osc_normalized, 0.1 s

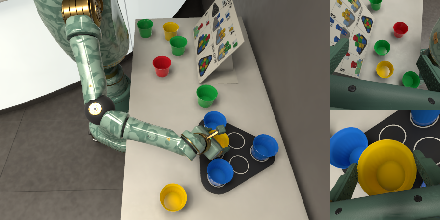R 469 -563 115, 62 37 -69, 51 -86 -1, 86. L 389 213 444, 4 -76 -65, -99 5 -11, 110. Base. Camera 249 -931 899, 4 55 -83, 100 -9 -1

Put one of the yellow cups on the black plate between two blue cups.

[0.012, -0.003, -0.015, -0.001, -0.013, 0.047, -0.47, 0.000, 0.000, 0.000, 0.000, 0.000, 0.000, -1.00, 0.000, 0.000, 0.000]
